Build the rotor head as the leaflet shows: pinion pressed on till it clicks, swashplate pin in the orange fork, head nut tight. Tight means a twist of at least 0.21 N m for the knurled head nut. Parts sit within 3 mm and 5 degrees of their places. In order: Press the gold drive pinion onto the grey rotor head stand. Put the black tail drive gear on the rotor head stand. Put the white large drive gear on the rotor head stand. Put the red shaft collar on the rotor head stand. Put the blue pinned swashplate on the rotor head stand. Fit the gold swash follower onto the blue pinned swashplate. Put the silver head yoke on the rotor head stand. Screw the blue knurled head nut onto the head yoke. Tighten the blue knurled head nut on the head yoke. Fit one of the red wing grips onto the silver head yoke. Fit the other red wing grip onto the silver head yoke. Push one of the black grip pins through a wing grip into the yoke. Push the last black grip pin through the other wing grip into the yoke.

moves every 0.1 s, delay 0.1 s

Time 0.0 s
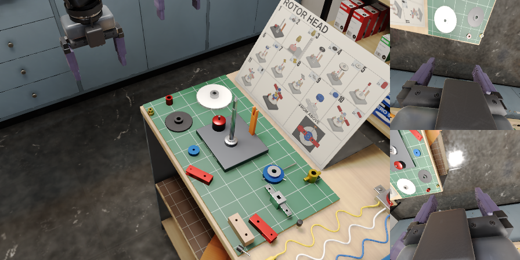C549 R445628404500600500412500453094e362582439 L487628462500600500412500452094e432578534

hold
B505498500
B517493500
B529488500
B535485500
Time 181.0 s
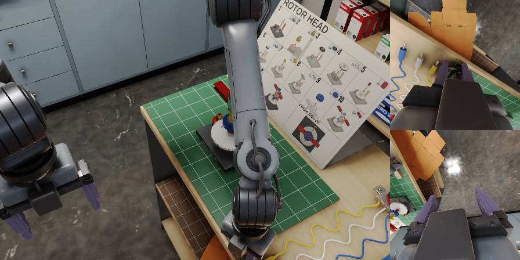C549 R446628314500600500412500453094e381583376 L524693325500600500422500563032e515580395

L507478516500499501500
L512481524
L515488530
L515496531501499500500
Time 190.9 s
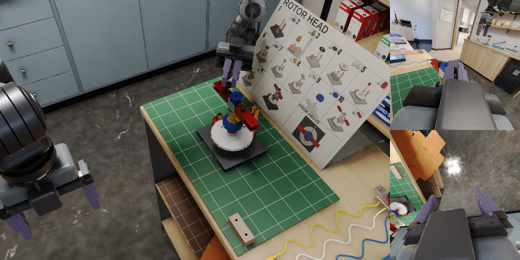C549 R446628314500600500412500453094e381583376 L518643409478497402402499522011e522559482

hold
L500501501
hold
L501502501
hold
L501501500
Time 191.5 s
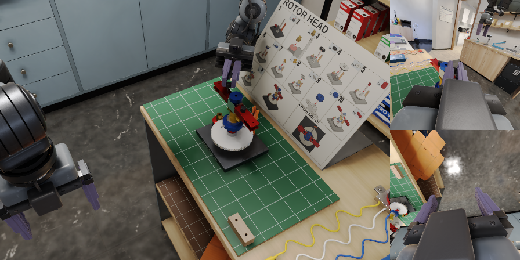C549 R446628314500600500412500453094e381583376 L518643409478497402402499522011e522559482

L501501500
hold
L501502500
hold
hold
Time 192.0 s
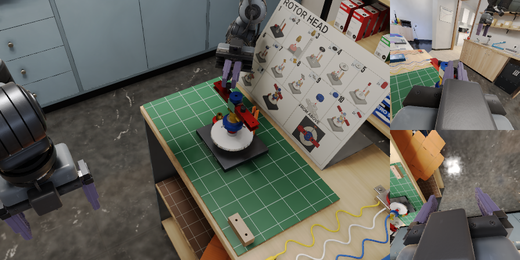C549 R446628314500600500412500453094e381583376 L518644409478496402402499522011e522560481

hold
L501501500
hold
L501502500
L501502499
L500501499
L500501500
hold
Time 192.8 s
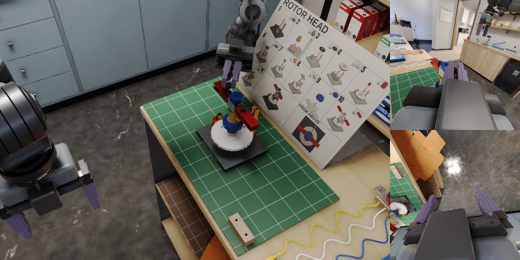C549 R446628314500600500412500453094e381583376 L518644409478497402402499522011e522560481

L499502501
L500502501
L501501502
L501502502
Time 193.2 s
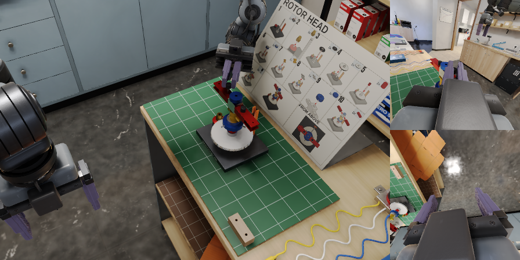C549 R446628314500600500412500453094e381583376 L518644409478496402402499522011e522560481

hold
L502502501
L503502501
L503502500
L502502499
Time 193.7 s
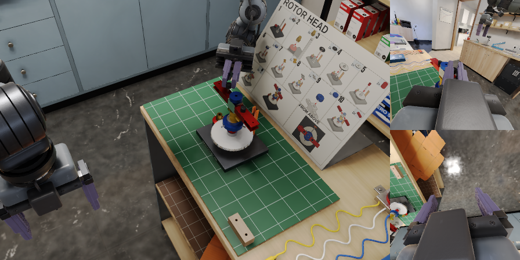C549 R446628314500600500412500453094e381583376 L518644409478496402402499522011e523560481

hold
L502501498
L502502497
L501502498
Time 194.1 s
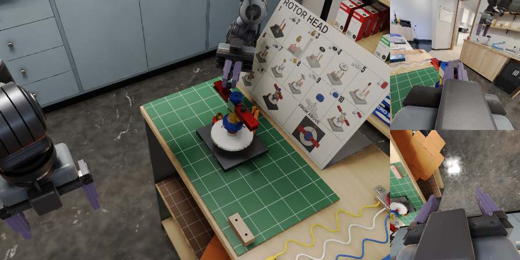C549 R446628314500600500412500453094e381583376 L518644408478497402402499522011e523560481

hold
hold
L500501501
hold
L500501500
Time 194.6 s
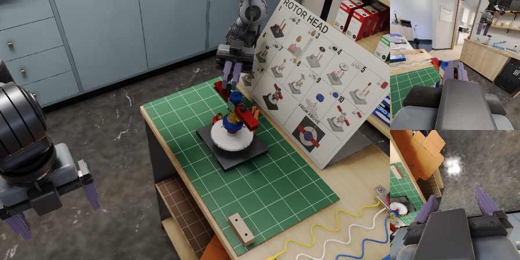C549 R446628314500600500412500453094e381583376 L518644408478497402402500522011e522560481

L500502500
hold
L500501500
L500501500
L500502500
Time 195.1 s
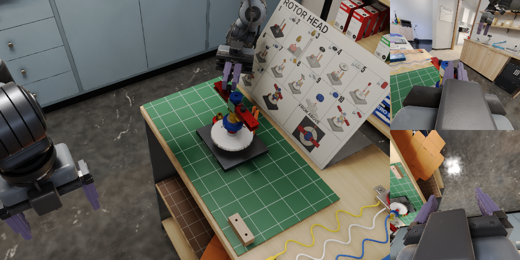C549 R446628314500600500412500453094e381583376 L518645408478497402402500522011e523561480

hold
L500501500
L500502500
hold
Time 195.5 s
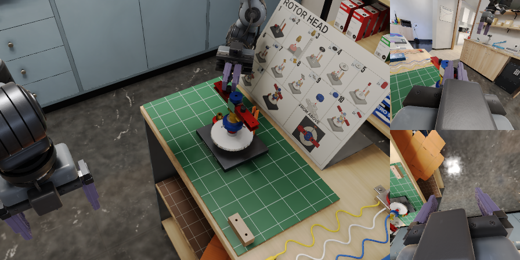C549 R446628314500600500412500453094e381583376 L518646408478497402402500522011e523561480

L500501500
L500501500
L500502500
hold
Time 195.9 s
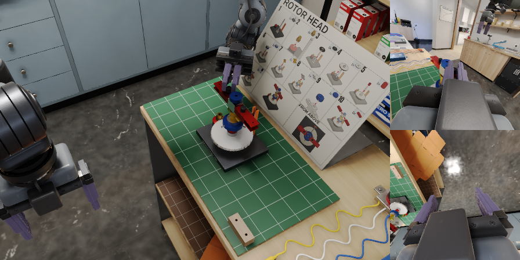C549 R446628314500600500412500453094e381583376 L518646408478497402402500522011e523562479

L500501500
L500501500
L500502500
hold
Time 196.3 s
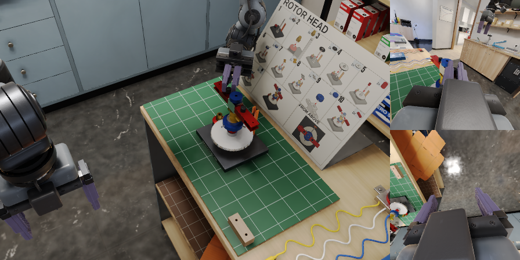C549 R446628314500600500412500453094e381583376 L518647408478497402402500522011e523562479

L500501500
L500502501
hold
L501501500
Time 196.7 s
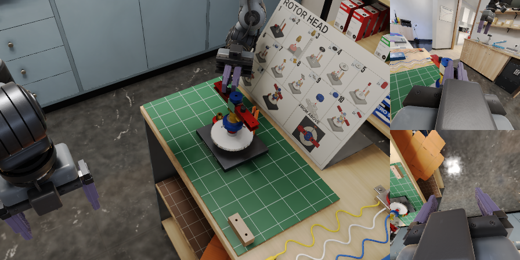C549 R446628314500600500412500453094e381583376 L518648408478497402402500522011e523563478

L501501500
L501502500
L500502500
hold
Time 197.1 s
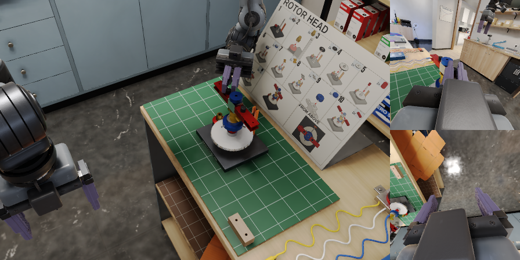C549 R446628314500600500412500453094e381583376 L518648408478497402402499522011e523563477

L500503500
L500502500
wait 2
L500501500500500500500
L500500500
hold
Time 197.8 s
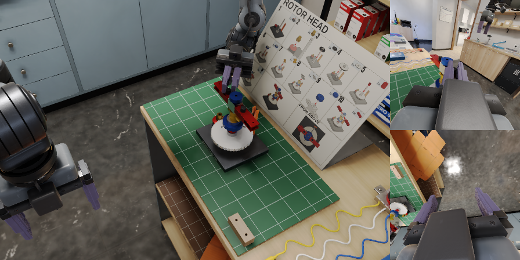C549 R446628314500600500412500453094e381583376 L518648408478497402402499522011e524563477

hold
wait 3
L500501500
L500502500
hold
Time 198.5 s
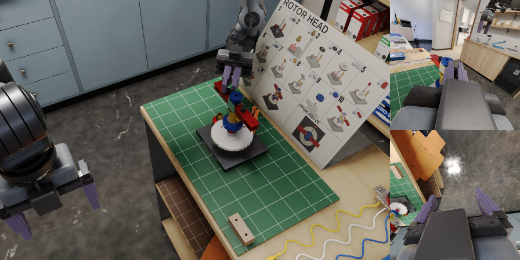C549 R446628314500600500412500453094e381583376 L518648408478496402402499522011e524563477

L500500500
hold
hold
hold
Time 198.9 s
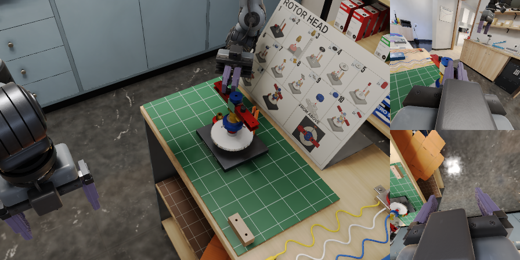C549 R446628314500600500412500453094e381583376 L518648408478497402402499522011e523563477

hold
hold
hold
hold
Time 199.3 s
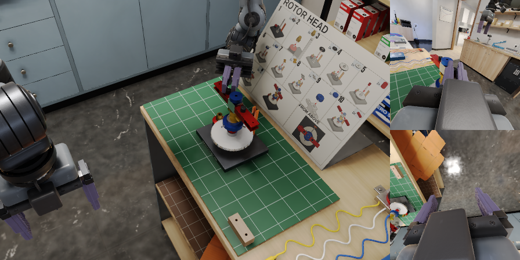C549 R446628314500600500412500453094e381583376 L518648408478497402402499522011e523563477

hold
L500500500500500500512
hold
hold
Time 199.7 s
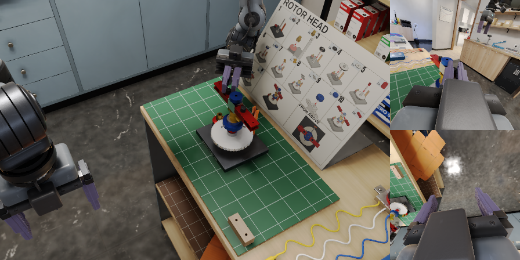C549 R446628314500600500412500453094e381583376 L518648408478496402402499522011e523563477

hold
hold
hold
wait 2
L502494509
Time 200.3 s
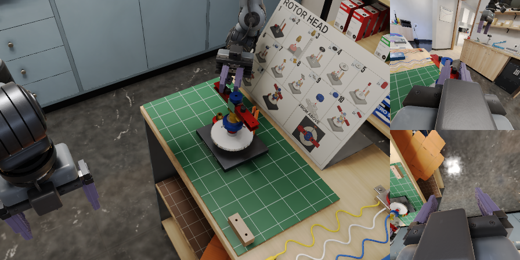C549 R446628314500600500412500453094e381583376 L518648408478497402402499522023e523563477

L504487518500500500522
L504477519
L503469513
L501471507
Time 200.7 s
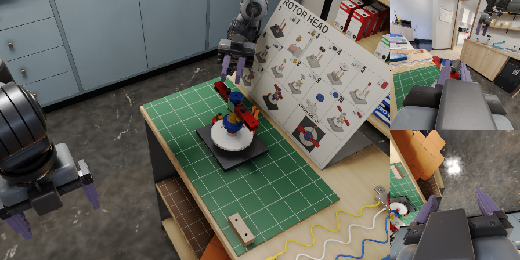C549 R446628314500600500412500453094e381583376 L520640415478497402402499522026e523554486

L500478502
L500488499
hold
hold
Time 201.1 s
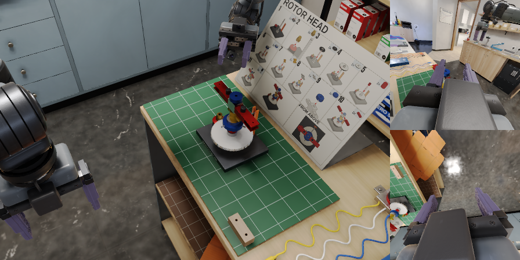C549 R446628314500600500412500453094e381583376 L520632416478497402402499522045e521549491

hold
hold
hold
hold
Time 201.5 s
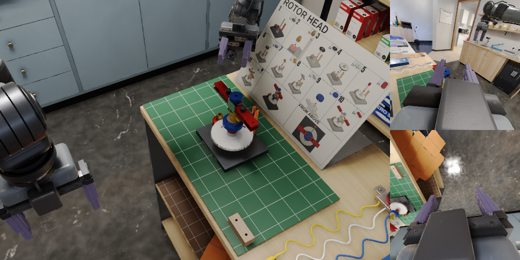C549 R446628314500600500412500453094e381583376 L520632416478497402402499522045e521549491

hold
hold
hold
hold
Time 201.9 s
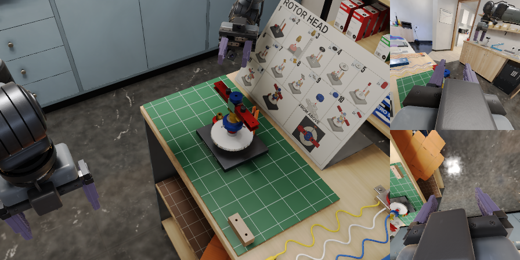C549 R446628314500600500412500453094e381583376 L520632416478497402402499522045e521549491

done
